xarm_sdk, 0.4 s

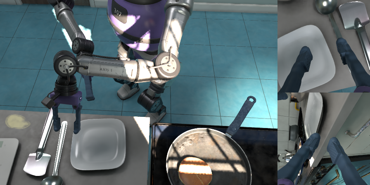R 532 270 38, 47 81 -35, -18 -30 -94, 16. L 676 370 118, 45 39 -81, 65 -76 0, 48. Camera 733 786 829, -37 -42 -83, -75 66 0
right.set_servo_cartesian([531.5, 269.6, 38.0, -110.6, 0.0, -30.5])
right.set_gripper_position(136)
left.set_servo_cartesian([676.1, 370.4, 118.1, 179.9, -36.3, 40.9])
left.set_gripper_position(406)

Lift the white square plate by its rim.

right.set_servo_cartesian([531.4, 270.1, 38.0, -110.5, 0.1, -30.5])
left.set_servo_cartesian([613.1, 412.3, 94.7, 180.2, -30.4, 38.2])
